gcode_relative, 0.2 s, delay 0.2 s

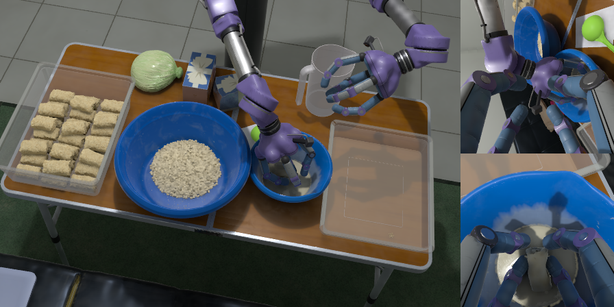R 798 -51 50, 38 37 -85, 10 -93 -36, 35, tips 0 -27 177, 25 0 176, 2 28 177, -27 -2 176. L 703 50 275, 2 -88 -47, -71 32 -63, 50, tips 0 35 179, 35 0 178, 0 -35 178, -35 0 178. Camera 1576 -462 1440, -53 15 -83, 21 98 4

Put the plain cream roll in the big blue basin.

T1 G91 G1 X-2.1 Y-1.2 Z36.4 A0.0 B0.0 C0.0 S31.2
T1 M100 (thumb) 0.0 1.9 -0.4
T1 M100 (index) -1.2 0.0 -0.1
T1 M100 (middle) -0.5 -2.2 0.1
T1 M100 (ring) 0.9 0.0 -0.3
T2 G91 G1 X0.0 Y0.0 Z0.0 A0.0 B0.0 C0.0 S50.4
